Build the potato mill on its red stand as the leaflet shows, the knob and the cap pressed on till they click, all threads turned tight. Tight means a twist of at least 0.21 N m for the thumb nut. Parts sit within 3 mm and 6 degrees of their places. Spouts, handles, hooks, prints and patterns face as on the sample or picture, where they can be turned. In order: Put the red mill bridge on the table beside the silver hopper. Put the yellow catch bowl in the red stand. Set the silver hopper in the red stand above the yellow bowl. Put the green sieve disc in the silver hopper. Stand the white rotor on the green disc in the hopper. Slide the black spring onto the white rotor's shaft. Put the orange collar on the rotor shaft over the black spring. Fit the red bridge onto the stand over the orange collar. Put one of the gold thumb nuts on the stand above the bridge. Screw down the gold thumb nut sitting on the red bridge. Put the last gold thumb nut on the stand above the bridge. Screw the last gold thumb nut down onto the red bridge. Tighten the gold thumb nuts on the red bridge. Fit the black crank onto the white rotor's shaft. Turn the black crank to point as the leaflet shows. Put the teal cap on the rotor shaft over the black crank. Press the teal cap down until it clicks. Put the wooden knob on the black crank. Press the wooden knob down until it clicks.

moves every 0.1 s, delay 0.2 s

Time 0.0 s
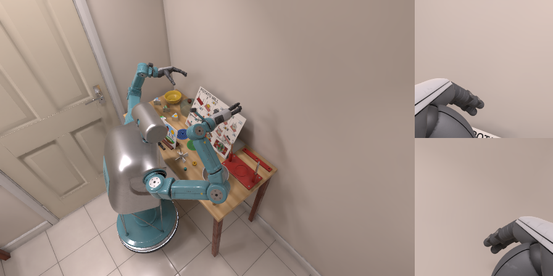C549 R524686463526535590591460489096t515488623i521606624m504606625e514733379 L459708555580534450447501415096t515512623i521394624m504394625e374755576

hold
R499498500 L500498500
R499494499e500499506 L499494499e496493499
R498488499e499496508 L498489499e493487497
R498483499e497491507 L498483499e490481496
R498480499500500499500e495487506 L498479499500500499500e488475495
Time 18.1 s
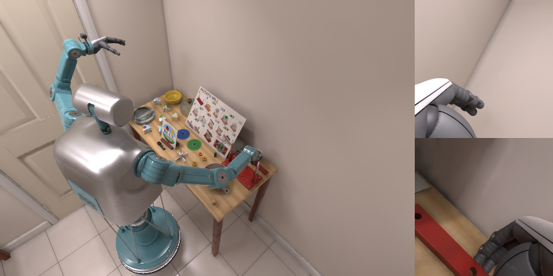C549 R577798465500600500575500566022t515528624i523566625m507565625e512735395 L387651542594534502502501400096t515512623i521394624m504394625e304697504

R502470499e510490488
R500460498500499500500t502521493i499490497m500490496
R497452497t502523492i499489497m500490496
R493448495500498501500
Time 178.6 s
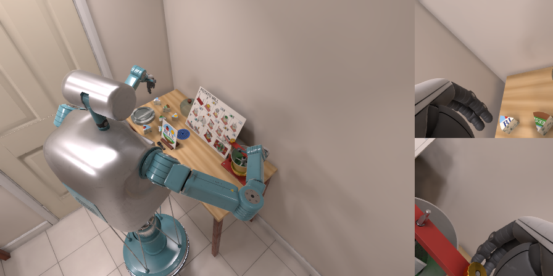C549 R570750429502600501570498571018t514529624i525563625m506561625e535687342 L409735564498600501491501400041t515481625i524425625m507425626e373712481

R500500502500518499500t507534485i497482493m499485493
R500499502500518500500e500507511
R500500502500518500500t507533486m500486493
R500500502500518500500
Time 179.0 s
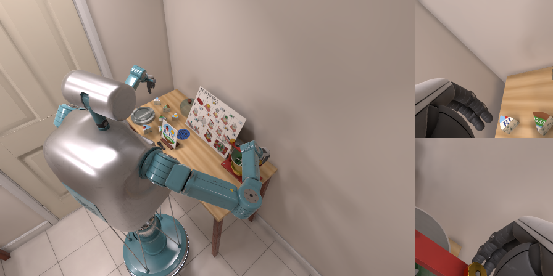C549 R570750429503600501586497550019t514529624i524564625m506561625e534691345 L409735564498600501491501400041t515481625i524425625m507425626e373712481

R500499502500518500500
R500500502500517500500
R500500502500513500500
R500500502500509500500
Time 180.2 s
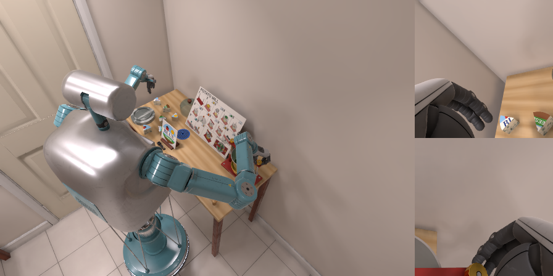C549 R570750430503600500600497503018t512529623i524563625m505562625e533698356 L409735564498600501491501400041t515481625i524425625m507425626e373712481

R501500501500507500500
R500500501500506500500
R500500501500504500500
Rt513534485i497482493m499483492
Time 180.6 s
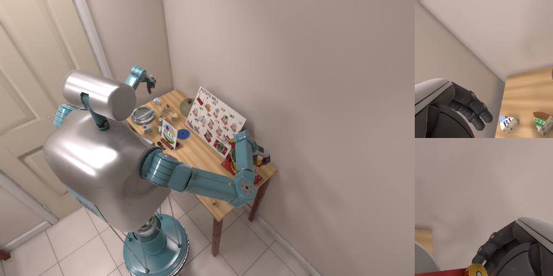C549 R570750430502600500600497494018t511529623i523563625m506562625e532699359 L409735564498600501491501400041t515481625i524425625m507425626e373712481

hold
Rt513533486m499484493
Rt511525491i498487495m499488495
Rt504509498i499495499m500496499
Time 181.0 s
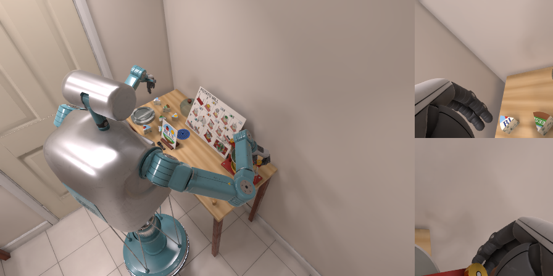C549 R570749430503600500600497491019t511529623i523563625m506562625e532700359 L409735564498600501491501400041t515481625i524425625m507425626e373712481

Rt500499500i500501500m501500500
Rt500499500m501501500
R500500501t501499500i500502500m500502500
Rt501499500i500502500m500502500
Rt502495500i500506500m500506500
Rt504490500i500510500m500511499
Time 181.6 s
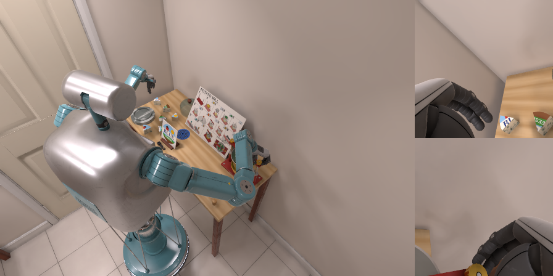C549 R570749430503600500599497490023t510526624i524565625m506564626e532700360 L409735564498600501491501400041t515481625i524425625m507425626e373712481

Rt504492500i500508500
Rt503496501m500505500
hold
Rt501501500
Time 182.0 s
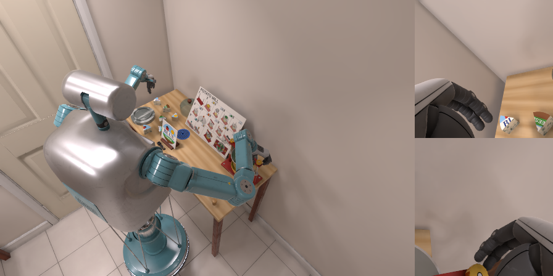C549 R570749430502600500599498490040t514518624i524574625m506574625e532700360 L409735564498600501491501400041t515481625i524425625m507425626e373712481

hold
Rt500501500
hold
R500500500500499500500
R500499500500492500500t500505499i500497499m500497499
R500499500500485500500t500501500i500499500m500499500
R501499499500482500500
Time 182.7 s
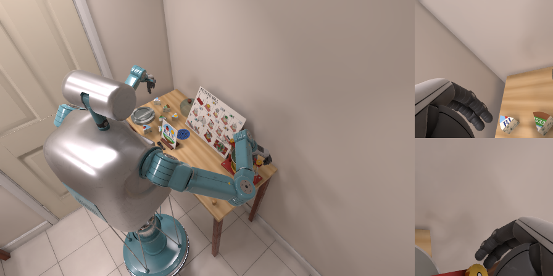C549 R570749430502600500600498492041t515519624i524575625m506575625e532700360 L409735564498600501491501400041t515481625i524425625m507425626e373712481

R500500499500481500500
R500500500500481500500
R500500500500481500500
R501499500500481500500e503486485
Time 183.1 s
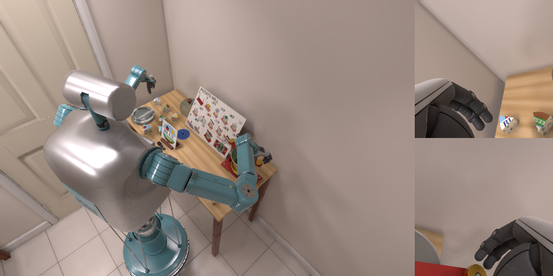C549 R570749430503600500598497519039t515520624i524574625m506574625e533697353 L409735564498600501491501400041t515481625i524425625m507425626e373712481

R500500500501481500500
R500500500501481500500
R500500500500481501500
R501500500500481500500
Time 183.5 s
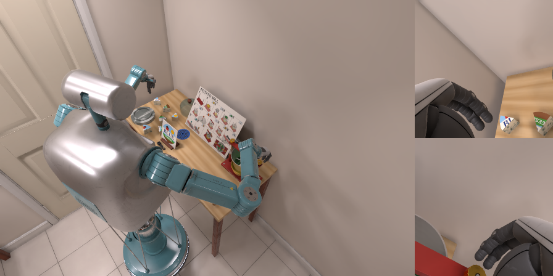C549 R570749430503600501588497547039t515520624i524574625m506574625e534691347 L409735564498600501491501400041t515481625i524425625m507425626e373712481

R500500500500481500500
R500500499500481500500
R500499500500481500500
R500500500500481500500
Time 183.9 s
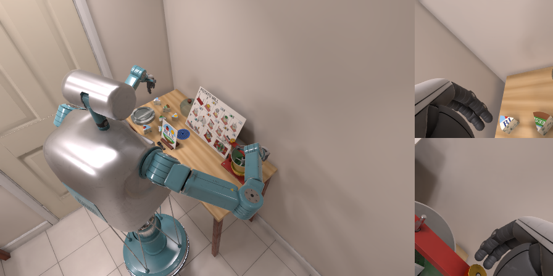C549 R570749430502600501571497570039t515520624i524574625m506574625e535687343 L409735564498600501491501400041t515481625i524425625m507425626e373712481

R501500500500481501500
R500500500500481501500
R500500500500482500500
R500500500501489500500
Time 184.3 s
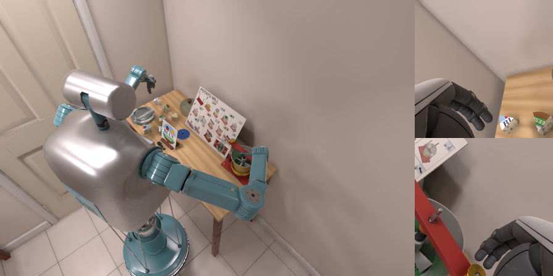C549 R570749430501600502549498587039t515520624i524574625m506574625e535685341 L409735564498600501491501400041t515481625i524425625m507425626e373712481

R500500500501496500500
hold
hold
R500501500499500500500t500503500i500497500m500497500
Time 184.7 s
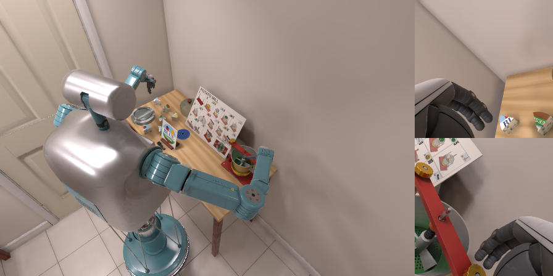C549 R570749430501600503536497593039t515520624i524574625m506574625e535684341 L409735564498600501491501400041t515481625i524425625m507425626e373712481

R500502500t500508500i500492500m500492500
Rt500512500i500488500m500488500
Rt500509500i500492500m500492500
Rt501510497i499496498m500496498
Rt503526490i498490496m500491495
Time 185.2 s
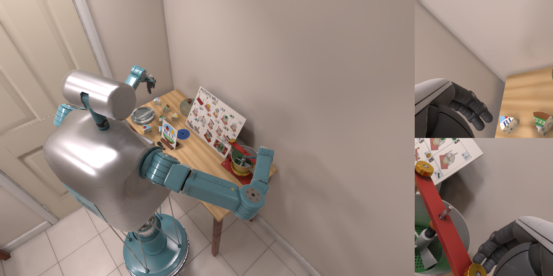C549 R570749430501600502536498593024t515526625i524566626m506565626e535685341 L409735564498600501491501400041t515481625i524425625m507425626e373712481

Rt505540481i497482493m499484491
Rt505540479i497480492m499483491
R500499501t505541479i497477491m499481491
R500499501500501500500t505540480
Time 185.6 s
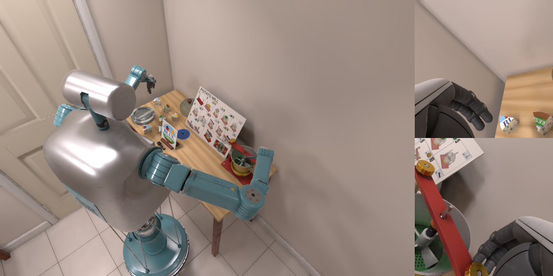C549 R570750429501600502536498593020t515530624i524565625m506564624e535685341 L409735564498600501491501400041t515481625i524425625m507425626e373712481

R501499502500508500500
R500499502500515500500
R500499501501519499500
R501499501501520499500
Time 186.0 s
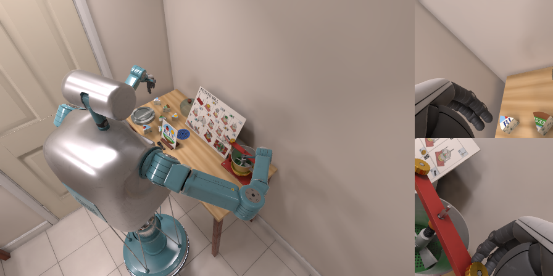C549 R570750429501600501543498590018t514530624i526564625m505563624e535684341 L409735564498600501491501400041t515481625i524425625m507425626e373712481

R501499501500520500500t509540479i495480492
R502499501500518500500
R502499500500512499500t513539481
hold
